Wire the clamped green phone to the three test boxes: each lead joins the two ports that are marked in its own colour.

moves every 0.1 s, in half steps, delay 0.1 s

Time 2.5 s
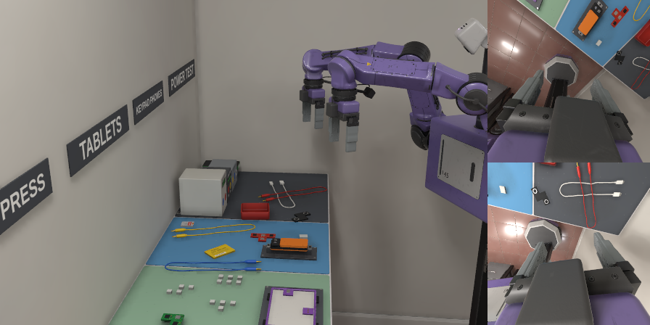C518 R558628732500600500471500596094e630566690 L566616627500600500471500596094e645575601

hold
B503500497
B512500488
B525499475
R494502501 B538499462
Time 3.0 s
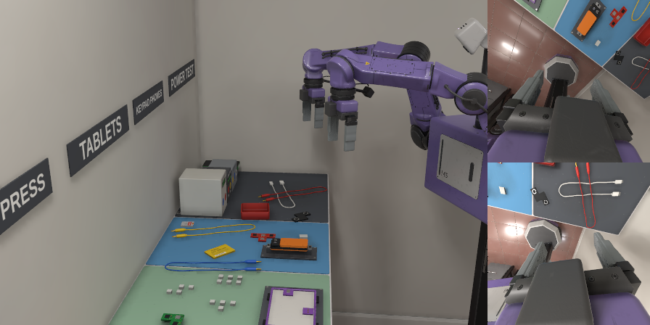C518 R558628735499600500474500597094e627566690 L563615629499600500474500597094e640575601

R492506502 L489506502 B549498451
R493504503 B558497443
B565496434
R502500504 L499500504 B570496431
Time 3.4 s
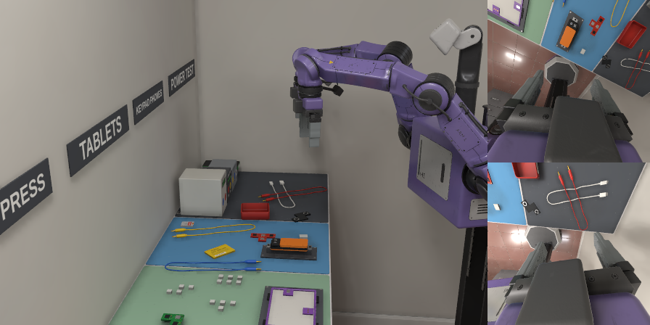C518 R549628749500600500489500599094e612566695 L538616644500600500489500599094e610575605

B572495430
R501502503 B571495430
B567496433
B562496440
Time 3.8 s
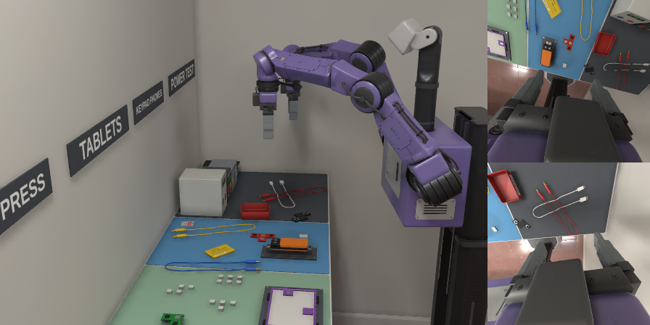C518 R541629772500600500510500599094e593566703 L507617672500600500510500599094e574575616

B554497447
R503498499 B544498457
R501498498 B532499470
L505496496 B519499482
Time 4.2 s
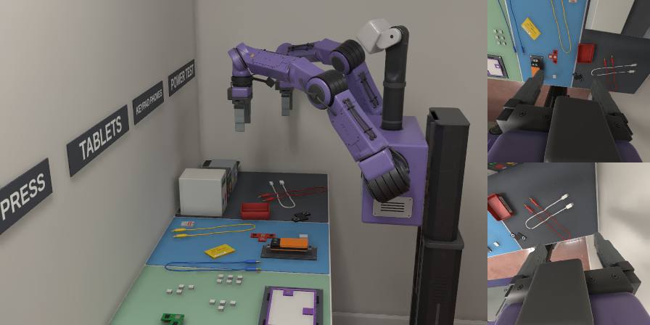C518 R539629784500600500521500598094e582566711 L495617688500600500521500598094e552575626

R503496495 L506496494
R503496495 L507496493
L506496494
hold
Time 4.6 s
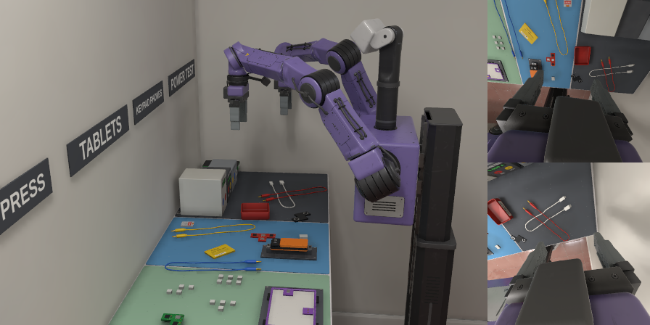C518 R539628784500600500522500598094e581566712 L495616688500600500522500598094e550575627

hold
B500500500
R502506501
R507522500498502496500e501498510
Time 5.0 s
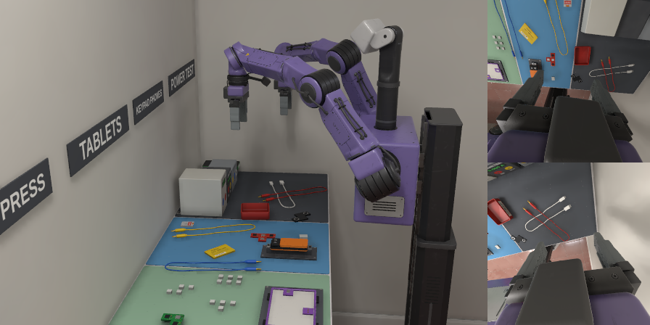C518 R539628785500600500522500598094e581566712 L494616689500600500522500598094e550575627

R509552501497502491500e503498524
R512590501497502483500e504496541
R512628496496498478500e507496558
R514654486498490474500e509496573
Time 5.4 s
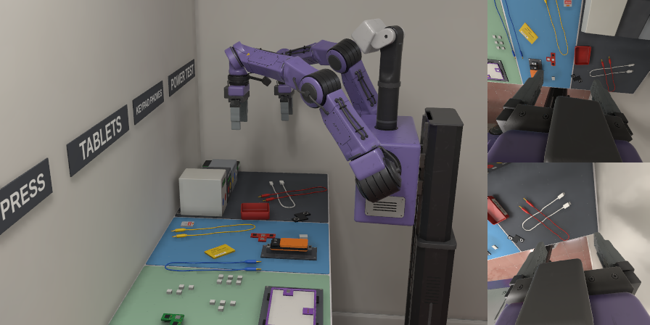C518 R540639785507600498523500597094e581565717 L494616689500600500522500598094e550575627

R510672468500480476500e512500585
R500678447502470482500e517504593
R481674424502458494500e521508598
R458658402502448508500e524512601
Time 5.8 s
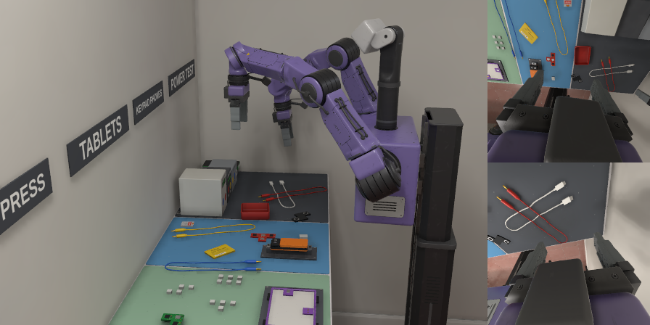C518 R541668777518598500508498600094e582566730 L494616689500600500522500598094e550575627

R439634379499442523500e527516600
R422602361494438537500e528520594
R414570348489440545500e530522585
R414540348486446549500e529522575
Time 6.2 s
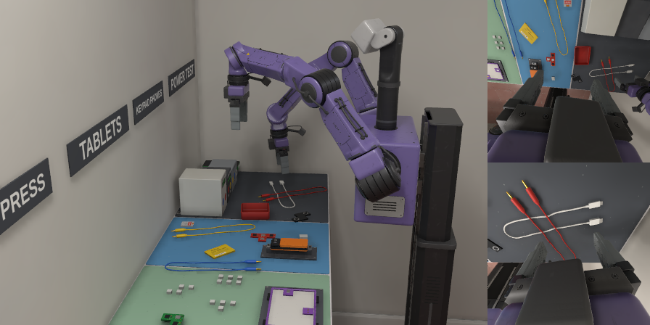C518 R530685757501600501477499597094e586568744 L494616689500600500522500598094e550575627

R425516360486454546500e525520563
R441500388486466539500e523516549
R460494423488478528500e516512533
hold
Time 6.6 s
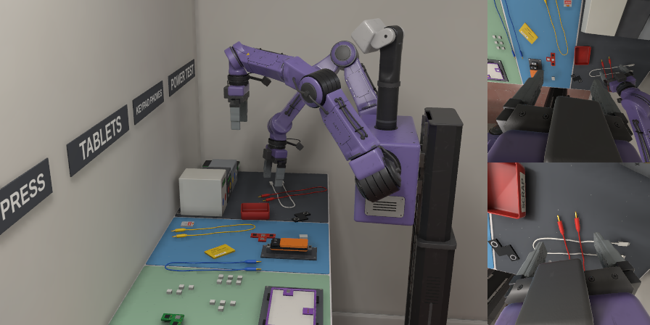C518 R522686741484598494461500592094e589571752 L494616688500600500522500598094e550575627

R491496482496494507500
hold
hold
R500500500500500500500
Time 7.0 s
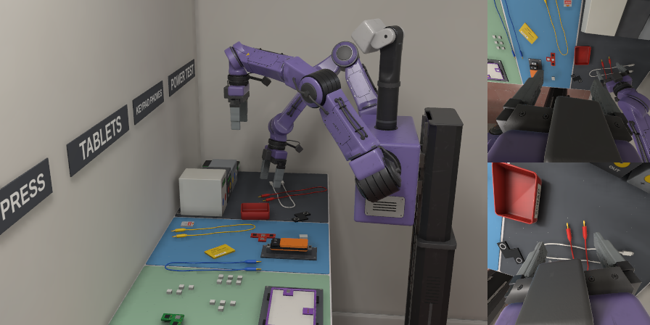C518 R521685739481598491458500591094e589572753 L494616689500600500522500598094e550575627

hold
R502506501500500500460
R503528499500502500460
R503554499500502500460
R501578498500502500473
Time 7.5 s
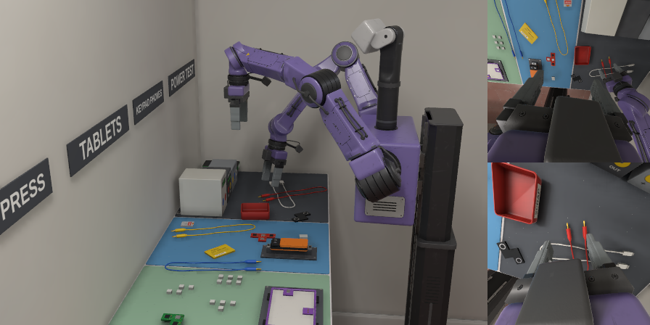C518 R521687739481598491459500591052e587572753 L494616689500600500522500598094e550575627

R500586500
R500578500
R501562498
R501538498
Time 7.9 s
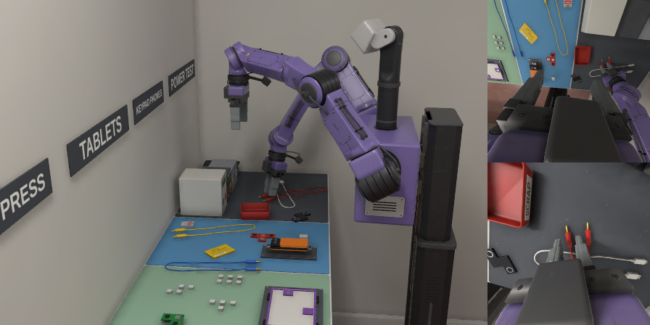C518 R521700739481598491459500591027e578577752 L494616689500600500522500598094e550575627

R501520498502502501500
hold
R500502500502502501473
R500502500500500500500
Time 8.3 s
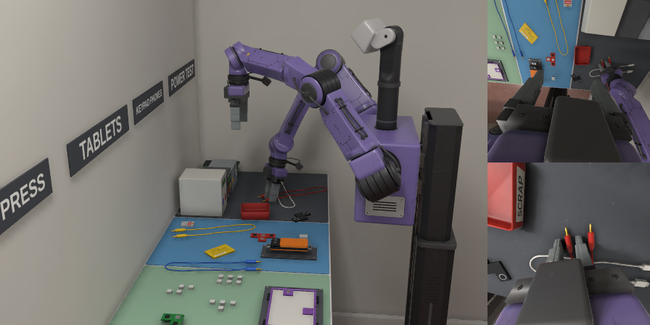C518 R521702738481598492460500592010e575577751 L494616688500600500522500598094e550575627

hold
hold
hold
hold
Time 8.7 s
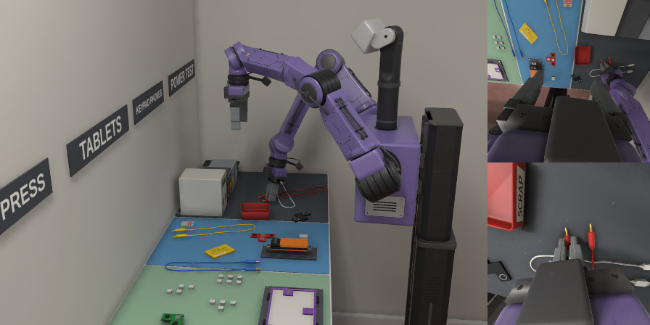C518 R521702739481598492460500592010e576578751 L494616688500600500522500598094e550575627

hold
hold
R499476502
R497448501500504500500
R486416500499514502500
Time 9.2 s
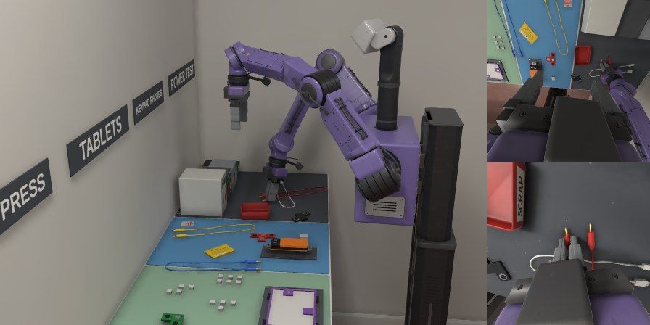C518 R521700739481598492460500592010e577576751 L494616689500600500522500598094e550575627

R471400497499530502500
R443412495499552504500
R414440495499572504500
R396482497499576504500
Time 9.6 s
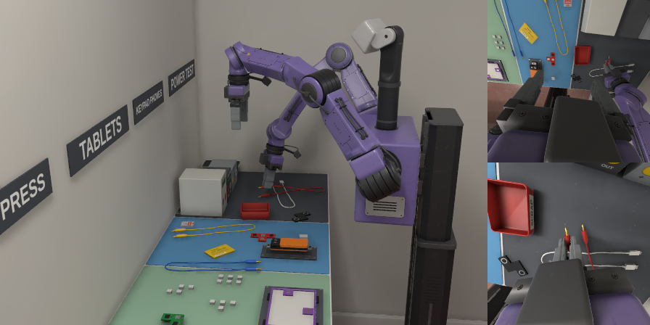C518 R514687739478597496480500598010e582571745 L495616689500600500522500598094e550575627

R392516500499570504500
R404538503499550504500
R420542504499530504500
R433532506
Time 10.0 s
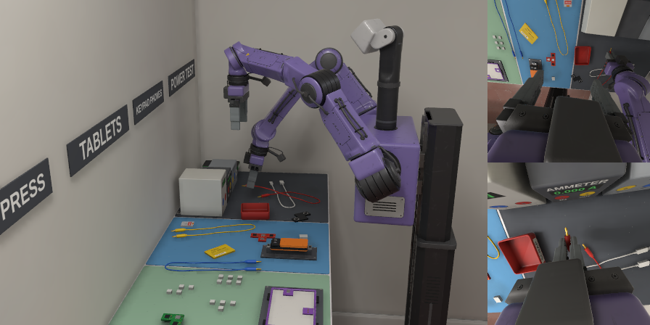C518 R499690739477597503511500599010e569575735 L494616688500600500522500598094e550575627

R442520507
R458508505
hold
R489500502
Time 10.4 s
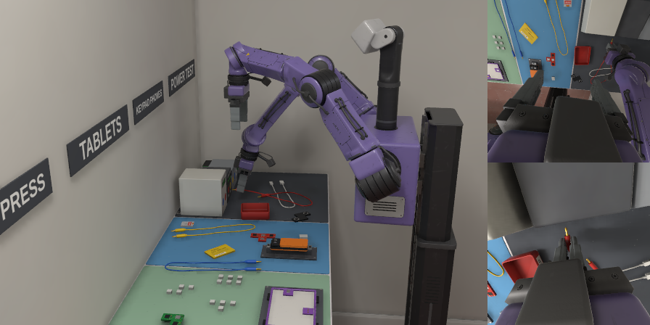C518 R492692739476597503514500599010e564579735 L494616689500600500522500598094e550575627

hold
hold
hold
R494500501
R487500501
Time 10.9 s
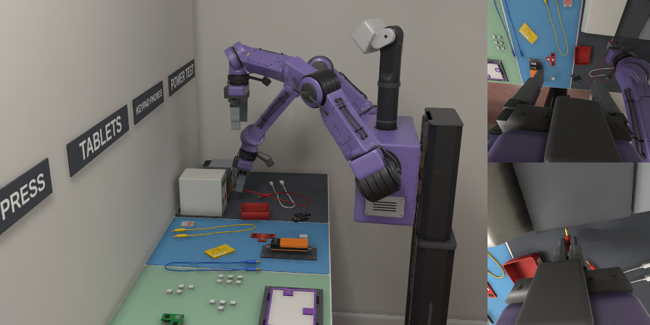C518 R492692740476597503513500599010e564579735 L494616689500600500522500598094e550575627

R480500501
R477500502
R476500503
R476500503
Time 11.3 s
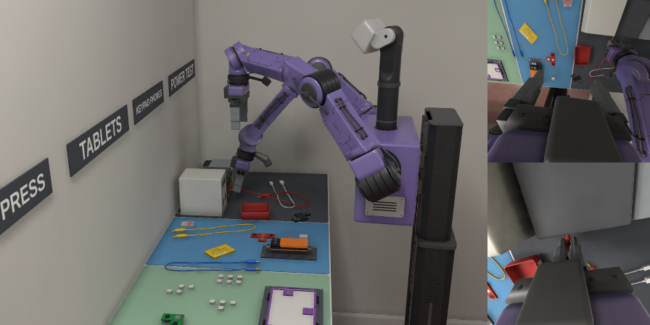C518 R489693740476597503513500599010e562581735 L494616688500600500522500598094e550575627

R473500504
R471500504
R469500506
R467500507
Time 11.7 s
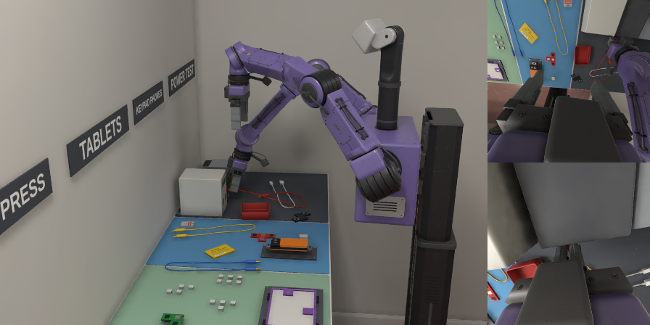C518 R487692740477597503513500599010e561583736 L495616688500600500522500598094e550575627

R475500505
R481500504
R493500503
R504500501
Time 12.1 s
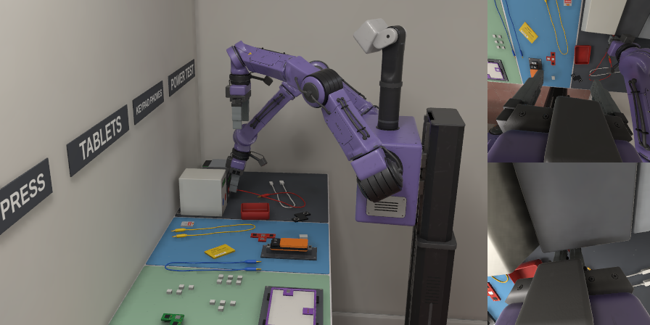C518 R486692740478597503513500599010e560584736 L495616688500600500522500598094e550575627

R506500499
R507500500
hold
hold
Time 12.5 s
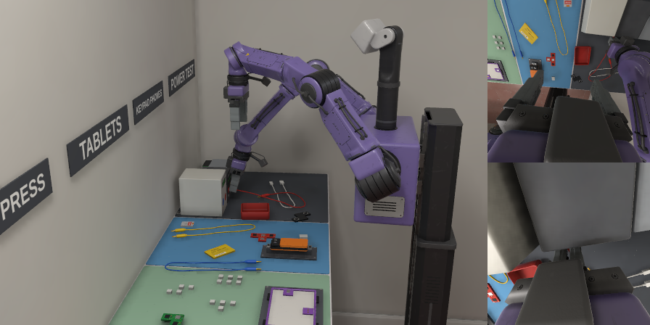C518 R486693740476597503513500599010e561582735 L494616688500600500522500598094e550575627

hold
hold
R501498498500500500500
hold
hold
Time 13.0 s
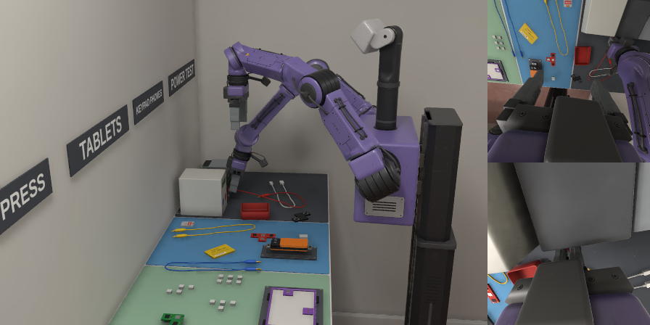C518 R486693740475597503513500599010e561582735 L494616689500600500522500598094e550575627

hold
R503498499500500500517
hold
hold
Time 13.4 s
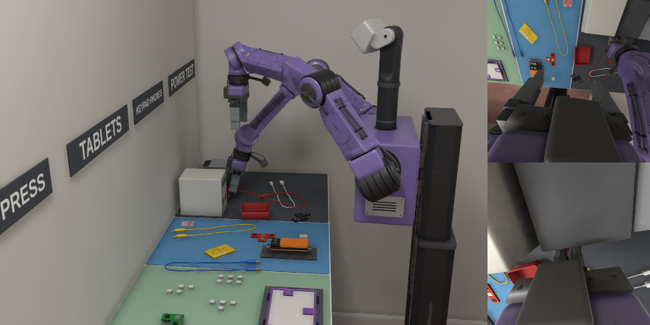C518 R486693740475597503514500599025e562582735 L494616689500600500522500598094e550575627

R500500500 L501500498
R504492501
R517472497
R536450500500496500500
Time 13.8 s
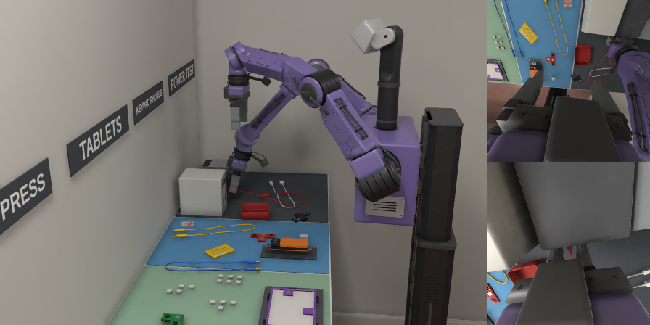C518 R487692740475597503514500599027e562581735 L494616688500600500522500598094e550575627

R560436504502486501500
R583438517501470503500
R607454531499450504500
R620480540498434506500
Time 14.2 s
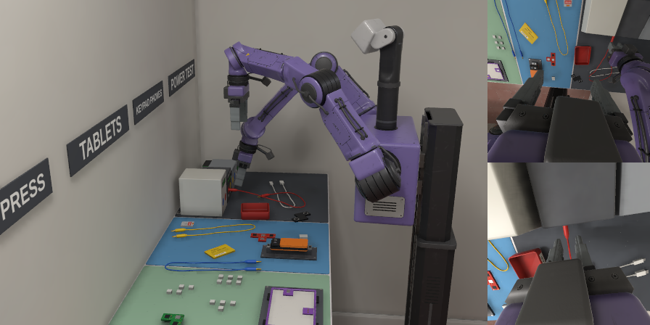C518 R497682742474596501502500600027e574573740 L494616688500600500522500598094e550575627

R619512542498426506500
R605536534498428506500
R579550522498440506500
R553548511499454504500
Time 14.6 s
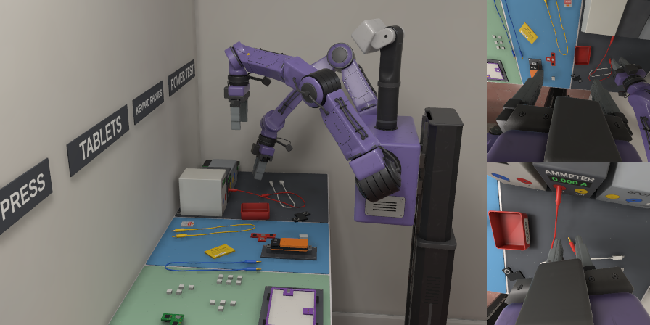C518 R513685748472595490467500594027e589574757 L494616689500600500522500598094e550575627

R530534506
hold
hold
hold
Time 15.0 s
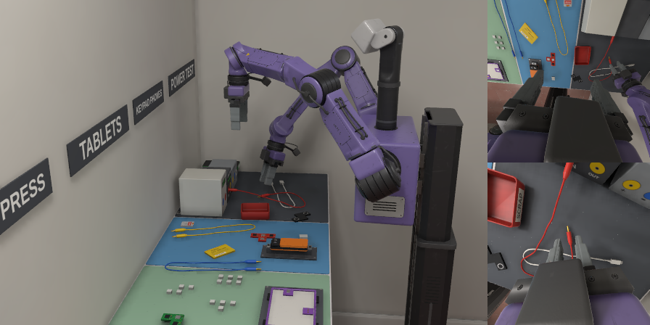C518 R517689749472595487456499590027e591577762 L494616688500600500522500598094e550575627

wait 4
R499498502
hold
hold
hold
R498518499
R498538496498502499500
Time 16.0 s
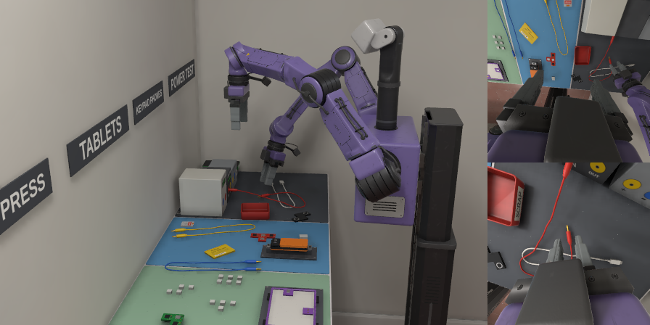C518 R517689749472595487456499590027e591577762 L494616688500600500522500598094e550575627

R498556496
R497562498
R498556499
R500546500
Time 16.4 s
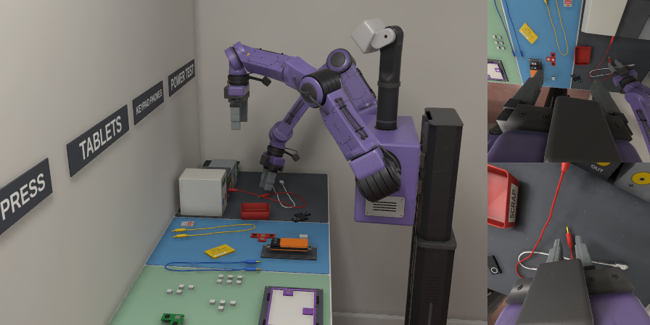C518 R516698749473595486457500590027e585581763 L494616688500600500522500598094e550575627

R500530500
hold
hold
R500502500500502500473
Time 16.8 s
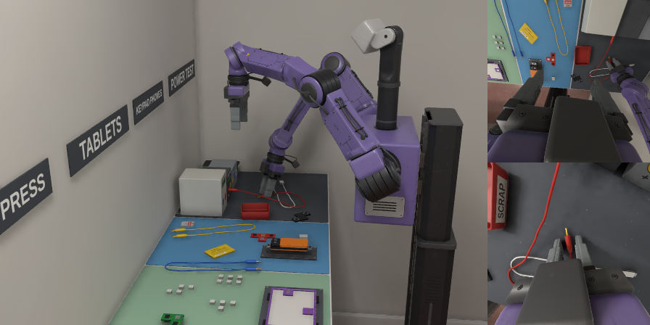C518 R516702749472595486457500590027e582583763 L494616688500600500522500598094e550575627

hold
hold
R501500498
hold
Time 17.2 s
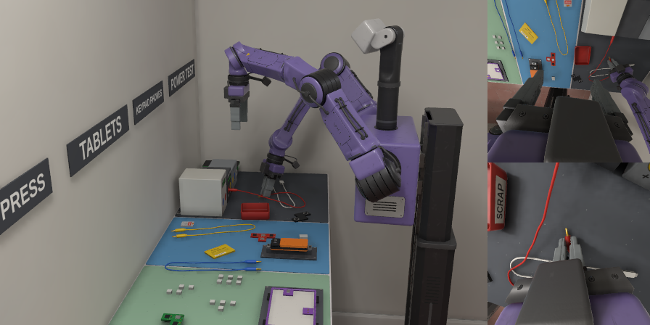C518 R516702749472595487458500591010e582582763 L494616688500600500522500598094e550575627

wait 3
R500474500
R498446499500502500500
R492416487499510502500
R482402469499520502500
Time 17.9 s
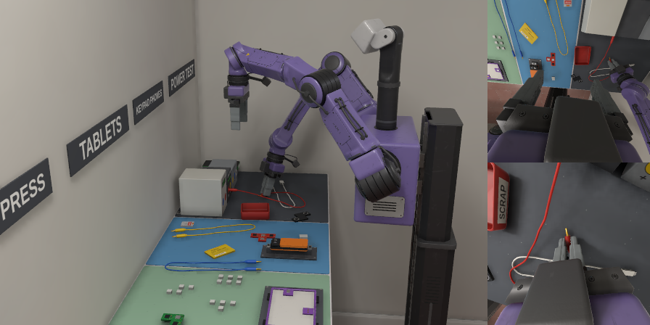C518 R516696749472595487459500591010e585579762 L494616689500600500522500598094e550575627

R464414435499538504500
R445438403499552504500
R430466378499564504500
R421488370499568504500
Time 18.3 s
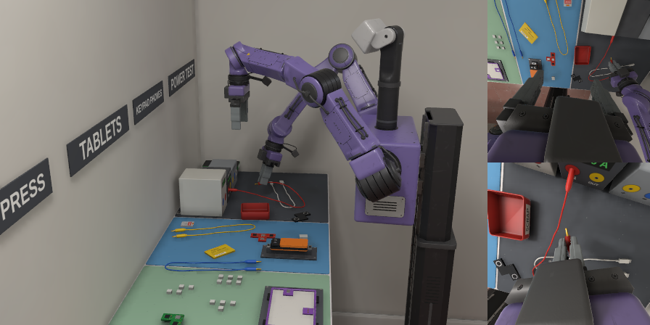C518 R511685740468595492476500597010e583570745 L495616689500600500522500598094e550575627

R420512386499562504500
R422534411498552506500
R429546448499534504500
R435546475498520503500
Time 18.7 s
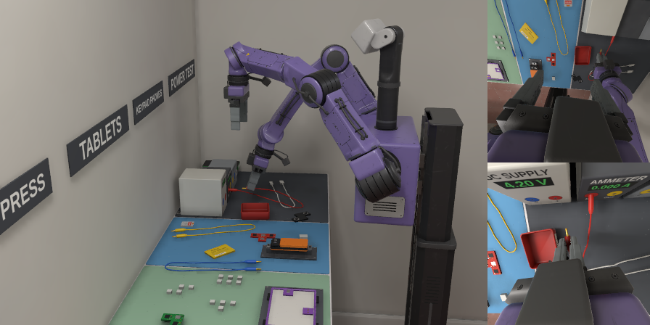C518 R498688722466594504509500600010e571571721 L494616688500600500522500598094e550575627

R437534496499510502500 L501500503
R443520505
R458508505
hold
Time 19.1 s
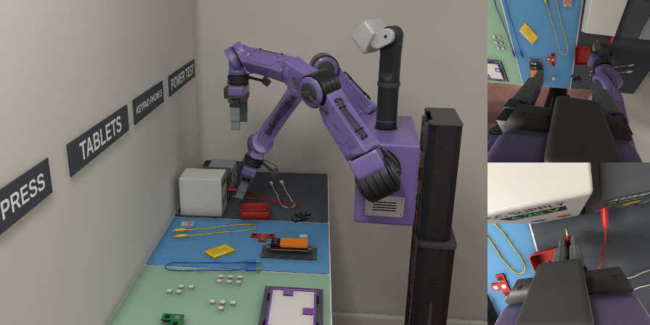C518 R490692722466594504514500599010e564577719 L494616688500600500522500598094e550575627

hold
hold
hold
R494500501
R489498502
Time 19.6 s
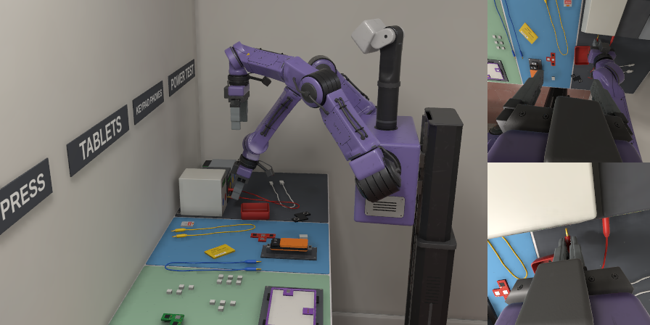C518 R488692722465594505514500599010e563578719 L494616688500600500522500598094e550575627

R482498502
R478498504
R478500504
R478500504
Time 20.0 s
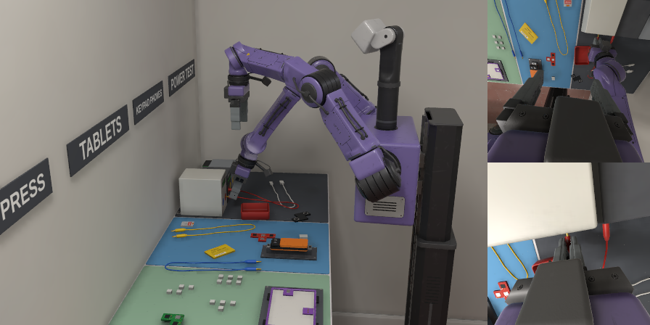C518 R486692722466594505514500599010e562579720 L494616688500600500522500598094e550575627

R473498504 L498500499
R471500504
R465500505
R462500506
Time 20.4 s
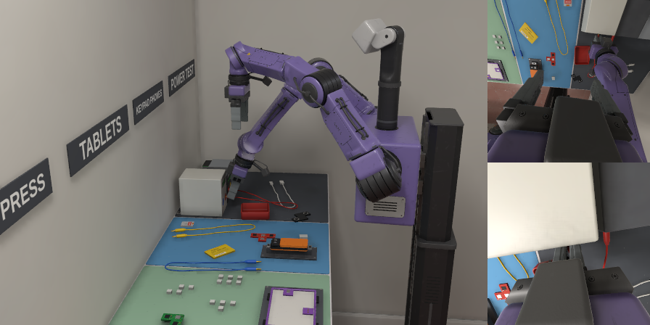C518 R484692722467594504513500599010e560581720 L495616688500600500522500598094e550575627

R471500504
R479500503
R492500502
R503500499
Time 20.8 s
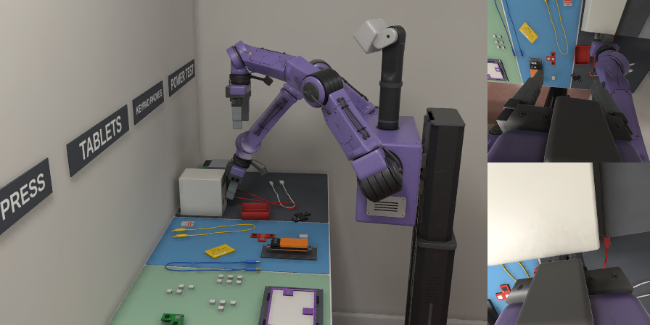C518 R483692723468594504513500599010e560581721 L495616688500600500522500598094e550575627

hold
R504500498
R503498499
R503498499
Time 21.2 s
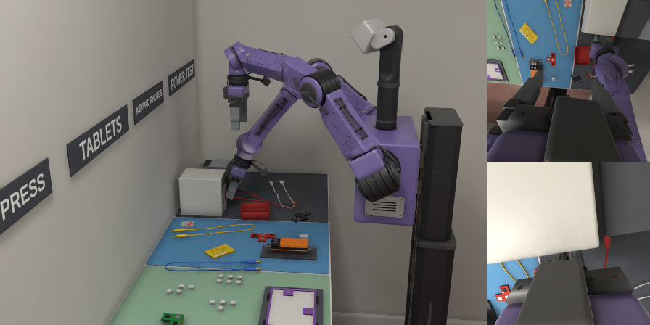C518 R483692723466594505514500599010e560580720 L494616688500600500522500598094e550575627

hold
hold
R503498499500500500517
hold
hold
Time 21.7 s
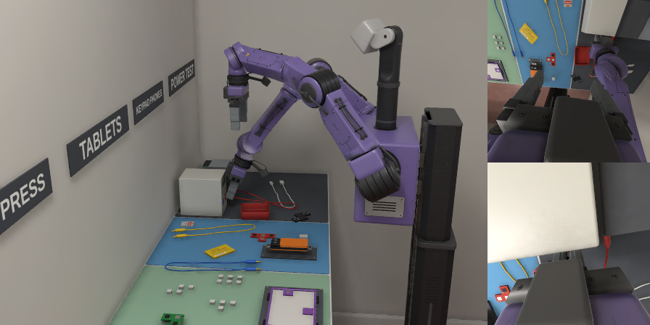C518 R484692722465594505514500599027e561580720 L494616688500600500522500598094e550575627

hold
R502496501
R513476499
R528452502500502500505
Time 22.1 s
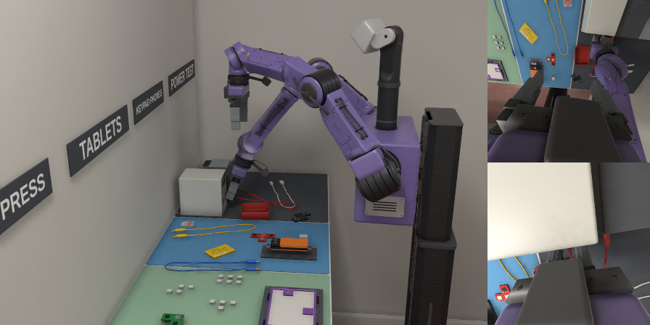C518 R484692723465594505514500599027e561579720 L494616688500600500522500598094e550575627

R551438520498514499500 L502498501
R571438548498530496500e567446501 L503498499
R590454585498552492500e562452501
R600472616496568488500e552464501 L500500500
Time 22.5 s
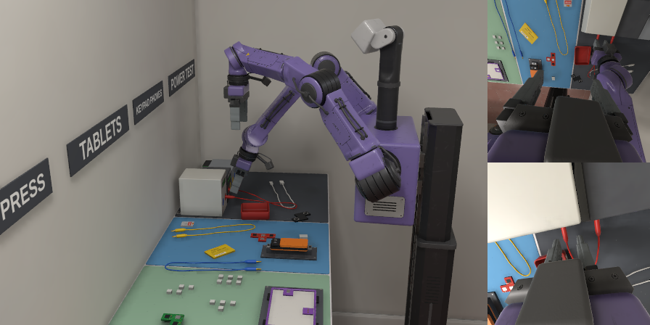C518 R493683728467594508525501597032e570572720 L494616688500600500522500598094e550575627

R606488636495580487500e542474506
R610494644493586486500e533480512
R611496647492588487500e525486520
R612498648491588489500
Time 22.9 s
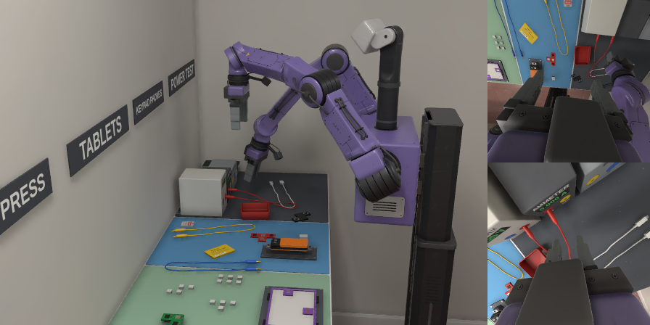C518 R508681748478596516562501579032e576568722 L494616688500600500522500598094e550575627

R614502646491588489500
R611510643488588489500
R605526634488586492500
R594542621488582492500
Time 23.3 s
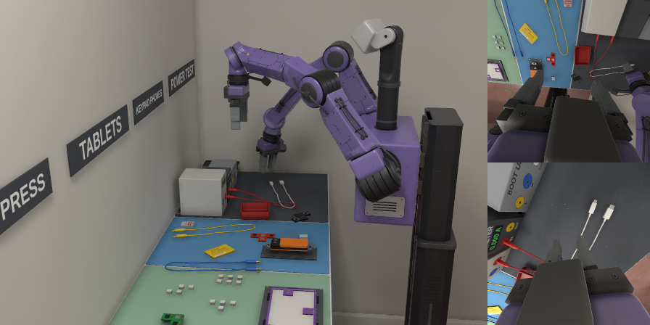C518 R522681767489598517587501549032e578568728 L494616688500600500522500598094e550575627

R578550599492568494500
R559550573493554496500
R538534545497534498500 L500500500
R520520523
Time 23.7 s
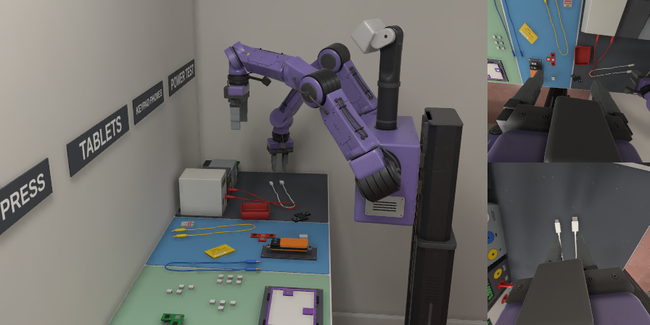C518 R534689783498599514599500514032e574571736 L494616689500600500522500598094e550575627

hold
hold
hold
hold
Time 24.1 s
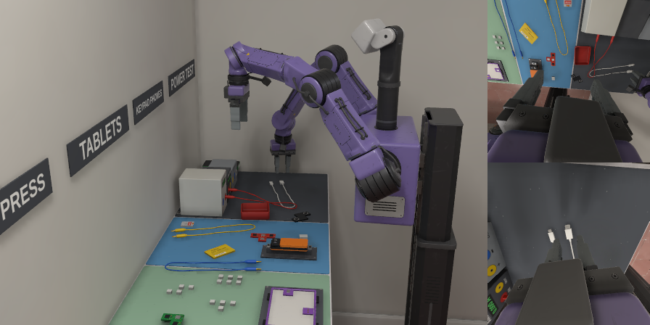C518 R535690784499599514599500511032e574572736 L494616688500600500522500598094e550575627

R500518500
R501538498
R499554497500502500500
R499560497
R499556497
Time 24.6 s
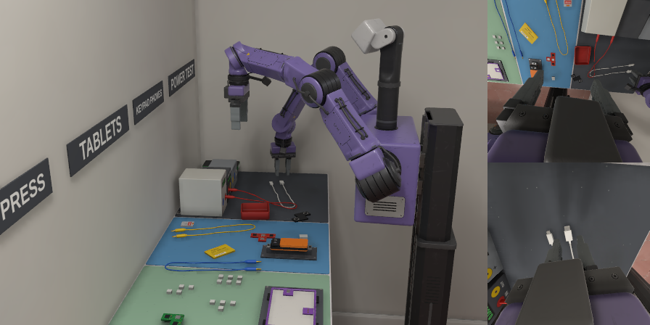C518 R535695784499599514599500511032e570575738 L494616688500600500522500598094e550575627

R501546498
R501530498
hold
hold
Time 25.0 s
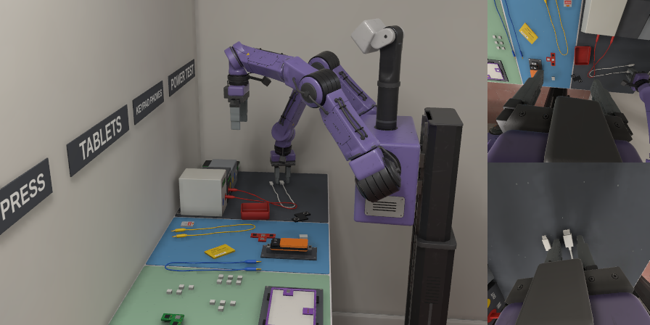C518 R535702783499599514599500510032e567578740 L494616688500600500522500598094e550575627

R500502500500500500468
R500500500
hold
hold
